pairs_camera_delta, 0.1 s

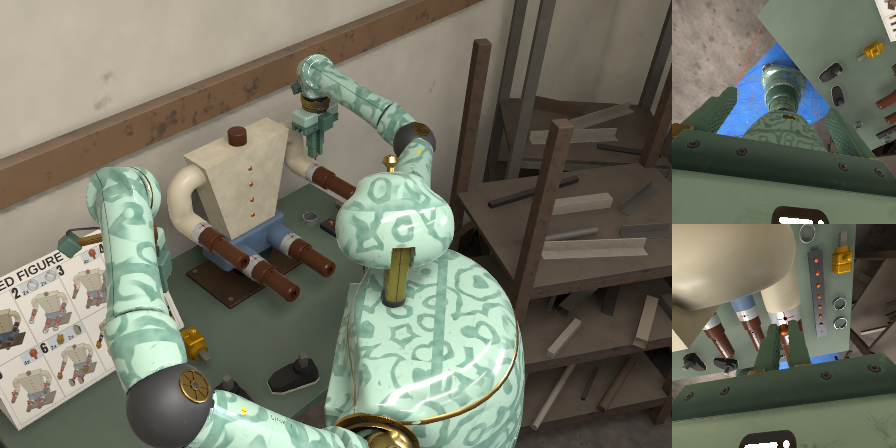R -51 -179 1765, -2 79 61, 69 -43 58, 12. L -278 130 1055, -2 79 61, 15 -60 78, 110. Base. Camera 1268, 2 -79 -61

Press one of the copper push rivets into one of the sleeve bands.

R: position x=+0 y=+3 z=+4 grip=-6 | base forward=+0 left=+0 turn_left=+0.0
